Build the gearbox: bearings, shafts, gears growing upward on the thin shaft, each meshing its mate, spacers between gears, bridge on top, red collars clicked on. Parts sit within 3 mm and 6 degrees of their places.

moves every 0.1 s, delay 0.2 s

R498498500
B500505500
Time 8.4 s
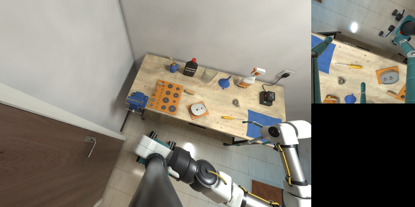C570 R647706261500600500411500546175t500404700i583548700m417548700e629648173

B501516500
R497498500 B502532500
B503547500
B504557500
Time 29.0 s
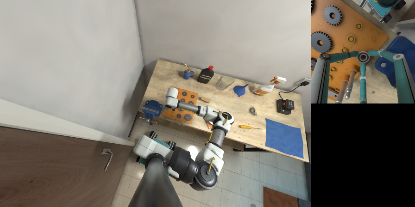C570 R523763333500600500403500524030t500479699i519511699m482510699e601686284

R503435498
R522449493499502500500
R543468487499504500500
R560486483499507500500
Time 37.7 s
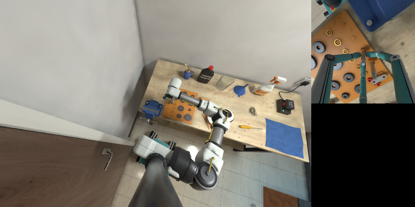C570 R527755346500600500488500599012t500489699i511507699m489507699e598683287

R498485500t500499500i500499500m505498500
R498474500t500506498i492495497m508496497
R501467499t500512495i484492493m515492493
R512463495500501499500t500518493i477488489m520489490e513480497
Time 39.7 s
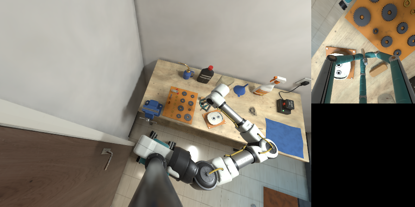C570 R600739323500600500511500599005t500494698i510506700m492504699e635670238

R563499478500506499500e508490462
R562500478500505499500e506491465
R559503479500505500500e504494469
R547509483i476489489e502499477
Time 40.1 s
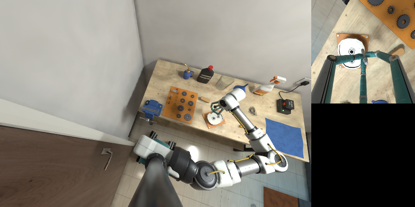C570 R621740316500600500518500598005t500494698i511506700m493505699e638667225

R532514488500502499500e501501484
R516511494
R505506497t501511496i475490489
hold
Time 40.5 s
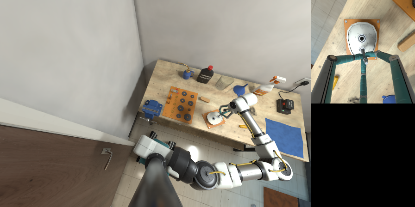C570 R635744311500600500521500598005t500494698i511506700m493505699e638667219

hold
hold
R500503497505500503500
R502507494509500505500
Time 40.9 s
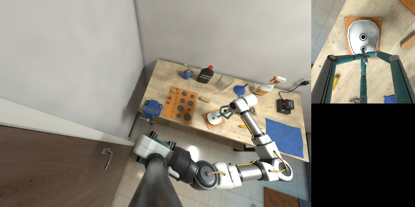C570 R635744311501600500521500598005t500494698i511506700m493505699e638667219

R502509493509500505500t501510496i474490489
R501508495506500503500
R499507499
R498508501
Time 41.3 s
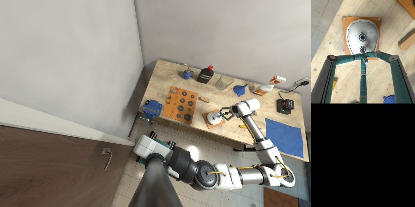C570 R636747310496600508521493597005t500494698i511506700m493505699e638667213

R498509500
R498510499t501509497i474491489m521492491
R499511499
R499511499
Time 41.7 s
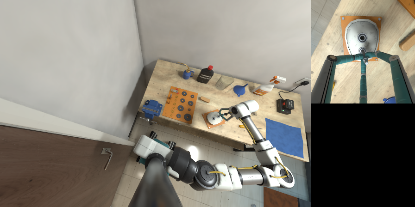C570 R636751310495599509521493597005t500494698i511507700m493505699e638668212

R498507500
R498503499
hold
hold
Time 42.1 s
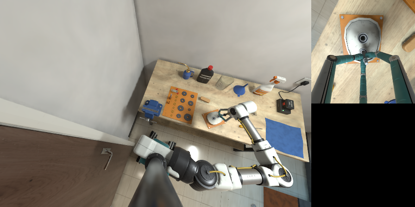C570 R636754310495599509521492597005t500494698i511507700m492505699e638669213

Rt501507498i480493492m516495494
R498498500t500502499i493497498m506498498
R498489502t500499500i501500500m499500500
R496477504t500499500i501501500m499500500
R490461507t500498500i501501500m499501500
R481453509t500498500i501501500m499501500
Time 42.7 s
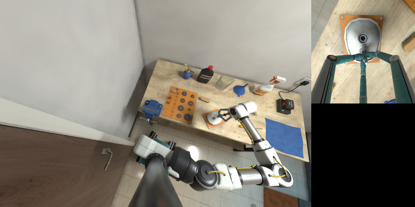C570 R636752310495599509521492597009t500493699i512508700m491505699e638668213

R465461515500497500500t500493500i504502500m496503500
R449476522499495499500t500486500i509505499m490506499e500497527
R438491527498492499500t500482501i513507500m486508500
R434496530498491499500t500487501i510505500
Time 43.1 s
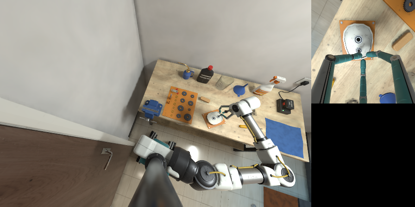C570 R629739314495599509520492598017t500487699i515509700m488507699e638666218

R433498530499490499500i505502500
R434499529499490499500t500498500
R433499529499489498500
R433499530498489499500e484505553
